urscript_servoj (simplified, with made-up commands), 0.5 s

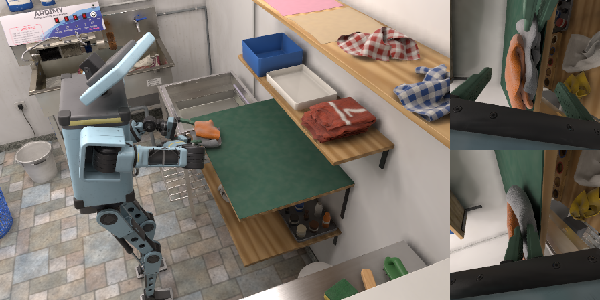R joints 81 -1 -122 103 -12 -85 23, 410 114 924, 88 38 -30, -27 -13 -95, 9. L joints -16 6 -1 134 -161 38 76, 384 213 936, 91 -23 -33, -32 8 -94, 110. Torso joints 509. Base. Camera 157 -1357 2092, 20 75 -64, 95 -30 -5
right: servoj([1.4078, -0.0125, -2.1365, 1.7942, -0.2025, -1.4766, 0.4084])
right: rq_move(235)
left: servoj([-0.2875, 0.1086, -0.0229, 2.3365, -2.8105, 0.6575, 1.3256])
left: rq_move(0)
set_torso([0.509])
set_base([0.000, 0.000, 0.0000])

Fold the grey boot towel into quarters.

right: servoj([1.4404, -0.0172, -2.1384, 1.8591, -0.2327, -1.5527, 0.4160])
right: rq_move(240)
left: servoj([-0.2884, 0.1085, -0.0233, 2.3342, -2.8107, 0.6567, 1.3254])
